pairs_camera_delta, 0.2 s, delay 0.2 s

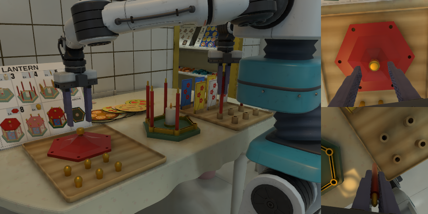R 259 -67 1067, 0 96 28, 100 0 1, 13. L -274 45 862, -1 96 28, 70 -19 69, 56. Base. Camera 391, 1 -96 -28

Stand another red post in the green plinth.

R: position x=-79 y=+16 z=-50 rotation rx=-0.1 ry=-0.2 rz=+0.4 grip=-13 | L: position x=+0 y=+0 z=+0 rotation rx=+0.0 ry=+0.0 rz=+0.0 | base forward=+0 left=+0 turn_left=+0.0
